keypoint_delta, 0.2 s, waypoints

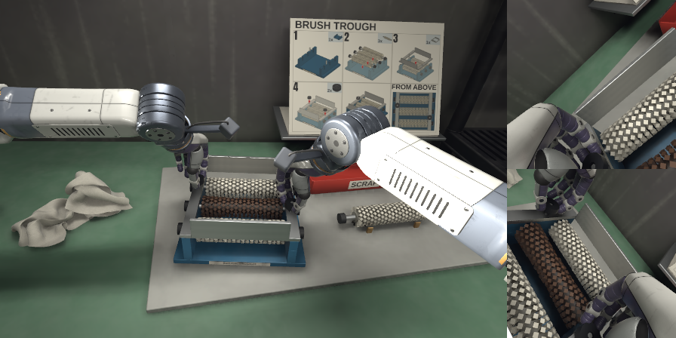R 90 388 460, 1 100 -1, -44 1 90, 20, tips 16 29 124, 22 64 125, 4 66 125, -12 60 122, -28 62 110. L -105 388 531, 1 100 0, -10 0 -100, 21, tips 15 -28 124, 21 -65 125, 4 -64 125, -12 -59 122, -27 -61 110. Base. Camera 507, 2 56 83, 100 -4 0

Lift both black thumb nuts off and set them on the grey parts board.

R505499501500501522496500482t500516495i499491497m500494498r500500500 L502500503510500514485500481t502479493i500510497m501509497r500501500l500501500 B500500500
